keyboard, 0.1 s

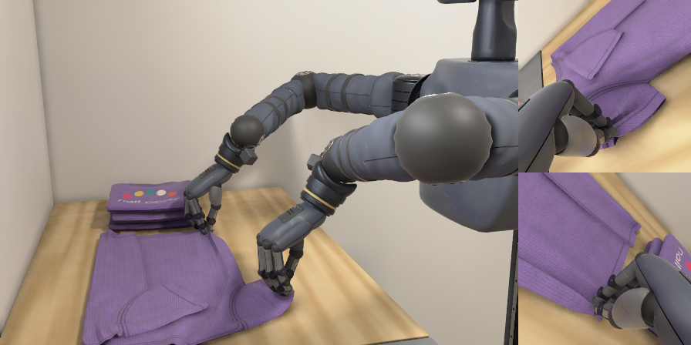R -120 407 1213, 4 100 6, -98 5 -21, 0, tips 14 43 125, 21 52 126, 5 52 125, -12 47 122, -27 49 109. L 31 392 885, 4 100 1, 98 -4 21, 0, tips 12 -48 122, 21 -47 124, 2 -51 126, -12 -46 122, -28 -49 109. Base. Camera 1226, 0 23 97, 100 2 0

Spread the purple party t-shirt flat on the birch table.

R> a1 r3 i1 l1 L> a2 r8
